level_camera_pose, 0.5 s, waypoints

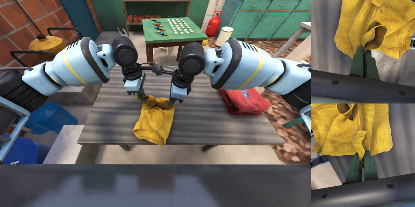R 66 371 278, -17 98 2, 15 0 99, 6. L -60 368 305, 17 99 -3, -15 0 -99, 3. Base. Head 0 54. Camera 503, 0 81 59, 100 0 0
R517593320483598502515500599006 L485592326517599497485500401003 B500500500 E500500

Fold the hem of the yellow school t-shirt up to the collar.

R516592318483598503516500599007 L485591325516599498484500401001 E500499
